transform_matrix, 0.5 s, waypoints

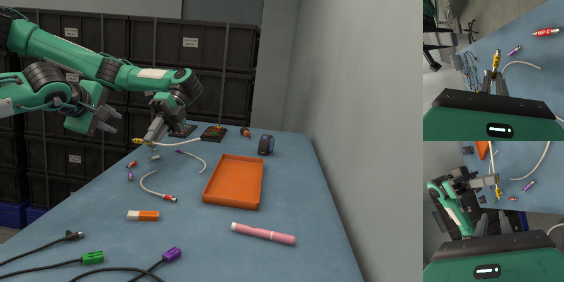R 629 -50 148, 22 85 -48, -12 -47 -88, 26. L 715 -17 104, -21 -76 -62, 32 55 -78, 11. Camera 996 -800 349, -15 95 -27, 98 18 8
right matrix: 0.967 -0.124 0.224 0.629 -0.256 -0.467 0.847 -0.050 -0.001 -0.876 -0.483 0.148; gripper: 0.026
left matrix: -0.924 0.317 -0.215 0.715 0.363 0.546 -0.755 -0.017 -0.122 -0.776 -0.619 0.104; gripper: 0.011

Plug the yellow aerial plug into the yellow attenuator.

right matrix: 0.966 -0.126 0.224 0.612 -0.257 -0.466 0.847 -0.067 -0.002 -0.876 -0.483 0.170
left matrix: -0.707 0.694 -0.135 0.730 0.659 0.578 -0.481 -0.040 -0.256 -0.429 -0.866 0.104; gripper: 0.000
